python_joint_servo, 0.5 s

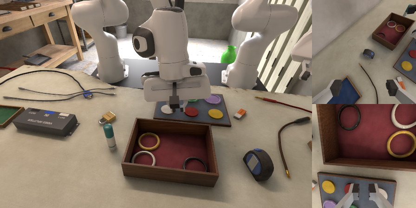R joints 32 14 8 136 -10 15 51, 483 7 92, 21 17 -96, -2 -98 -17, 16. L joints 0 -18 0 150 65 31 73, 539 334 248, 50 -46 -73, -77 -63 -13, 80. Camera 903 -24 444, -77 -7 -63, -10 100 1
right.servo_j([0.559, 0.250, 0.139, 2.370, -0.169, 0.254, 0.883])
right.gripper.move(0.016)
left.servo_j([0.001, -0.320, -0.005, 2.618, 1.142, 0.537, 1.273])
left.gripper.move(0.080)

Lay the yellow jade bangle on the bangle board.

right.servo_j([0.544, 0.352, 0.054, 2.110, -0.263, 0.664, 0.821])
left.servo_j([0.001, -0.321, -0.005, 2.618, 1.141, 0.538, 1.274])
